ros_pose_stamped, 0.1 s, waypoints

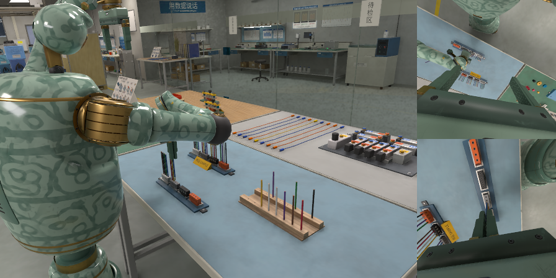R 420 -28 954, 1 0 -100, -97 23 -1, 4. L 333 103 1369, 0 0 -100, 0 100 0, 110. Base. Camera -286 -863 1405, 70 63 -34, 66 -75 -6
right_pose: {position: {x: 0.4199, y: -0.0278, z: 0.9544}, orientation: {x: -0.621, y: 0.784, z: -0.003, w: 0.004}}
right_gripper: {position: 0.0037}
left_pose: {position: {x: 0.3328, y: 0.1033, z: 1.3686}, orientation: {x: -0.001, y: 1.000, z: -0.001, w: 0.001}}
left_gripper: {position: 0.1100}
base: {forward: 0.0000, left: 0.0000, turn_left: 0.000}

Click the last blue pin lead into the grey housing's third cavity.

right_pose: {position: {x: 0.4194, y: -0.0286, z: 0.9396}, orientation: {x: -0.621, y: 0.784, z: -0.003, w: 0.004}}
right_gripper: {position: 0.0000}
left_pose: {position: {x: 0.3330, y: 0.1038, z: 1.3685}, orientation: {x: -0.001, y: 1.000, z: 0.000, w: -0.001}}
base: {forward: 0.0004, left: 0.0006, turn_left: -0.001}
